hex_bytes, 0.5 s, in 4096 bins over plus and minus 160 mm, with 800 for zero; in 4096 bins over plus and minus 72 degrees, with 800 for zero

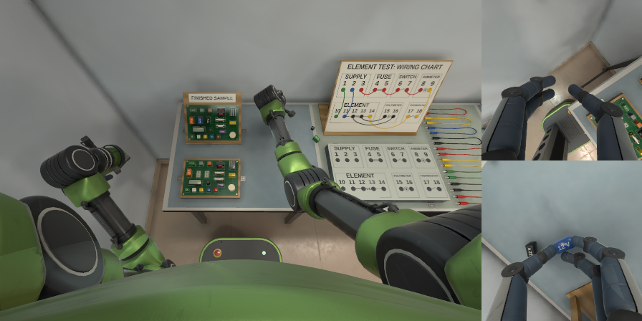R 149 824 567, 9 100 -1, -53 4 -85, 12, tips 0 -15 144, 12 22 147, -12 5 142. L -401 649 268, -40 91 13, 65 17 74, 19, tips 0 19 145, 12 -18 147, -12 -18 147. Base. Head 0 65. Camera 851, 0 91 42, 100 0 0

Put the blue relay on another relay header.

621C7F67169E5BDD15FFF800800800800800800800800800800800800800800800D94800800800800800800800800800800800800800800
